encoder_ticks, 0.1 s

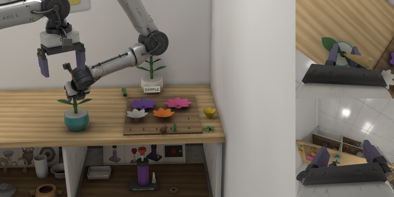R joints 76 35 -76 105 81 -98 68, 505 -139 492, 0 0 -100, 0 -100 0, 94. L joints 6 34 -96 113 48 -80 84, -79 109 150, -71 2 -71, 3 100 0, 36. Torso joints 594. Base. Camera 1715 -580 927, -80 46 -39, 52 86 -3
2918,2451,1180,3247,2967,929,2822,94,2112,2435,953,3337,2594,1138,3004,36,594,0,0,2048

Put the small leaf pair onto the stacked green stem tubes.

2918,2450,1180,3246,2967,929,2821,94,2124,2436,961,3340,2609,1130,2998,36,594,0,0,2048
